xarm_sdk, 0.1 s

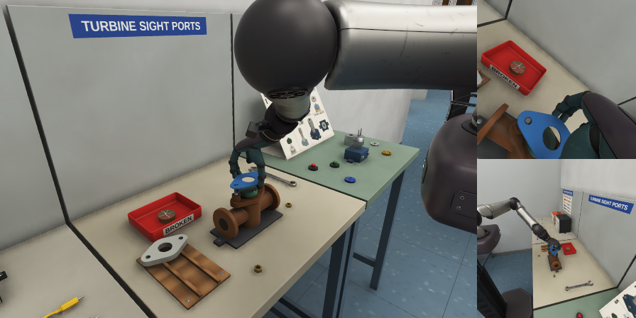R 542 -7 149, 0 0 -100, 100 -5 0, 66, tips 15 4 125, 24 86 126, 7 85 125, -10 43 56, -22 42 51. Base. Camera 121 543 505, 58 -71 -40, -78 -63 -1
arm.set_servo_cartesian([542.3, -6.8, 148.7, -179.8, 0.1, 87.0])
arm.set_gripper_position(586)
arm.move_thumb(15.1, 4.3, 124.6)
arm.move_index(23.5, 85.7, 125.6)
arm.move_middle(6.5, 85.3, 125.4)
arm.move_ring(-10.1, 43.2, 55.8)
arm.move_little(-21.9, 41.8, 51.2)
base.move(0.0, 0.0, 0.0)

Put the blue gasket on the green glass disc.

arm.set_servo_cartesian([542.6, -6.4, 142.5, -179.8, 0.1, 87.0])
arm.set_gripper_position(455)
arm.move_thumb(15.6, 17.2, 124.6)
arm.move_index(22.9, 79.6, 125.6)
arm.move_middle(6.5, 78.3, 124.4)
arm.move_ring(-10.4, 42.6, 55.9)
arm.move_little(-21.2, 40.9, 52.0)
base.move(0.1, 0.0, 0.0)
